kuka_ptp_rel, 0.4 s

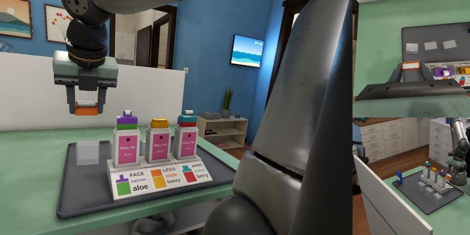R joints -71 -20 -34 121 -38 60 -117, 405 111 186, 47 -9 -88, -19 -98 0, 46. Torso joints 317. Base. Camera -59 220 277, 76 -61 -22, -61 -79 9

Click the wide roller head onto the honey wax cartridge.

PTP_REL {A1 1.50, A2 -8.91, A3 1.27, A4 -1.44, A5 -1.86, A6 8.59, A7 -4.33}
GRIP(35.1)
